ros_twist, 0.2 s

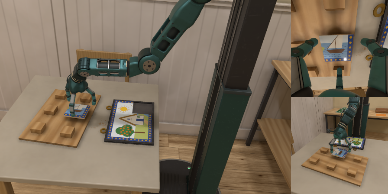R 554 4 826, -1 0 -100, -81 58 1, 124, tips 0 -71 152, 61 35 153, -61 35 152. Base. Camera 222 1017 1599, 2 -83 -56, -100 -7 7

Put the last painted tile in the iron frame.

twist: {linear: {x: 0.025, y: -0.001, z: -0.011}, angular: {x: -0.01, y: 0.00, z: 0.11}}
gripper: {position: 0.124}
thumb: {thumb_x: 0.000, thumb_y: 0.000, thumb_z: 0.000}
index: {index_x: 0.000, index_y: 0.000, index_z: 0.000}
middle: {middle_x: 0.000, middle_y: 0.000, middle_z: 0.000}
cmd_vel: {linear: {x: 0.000, y: 0.000}, angular: {z: 0.00}}
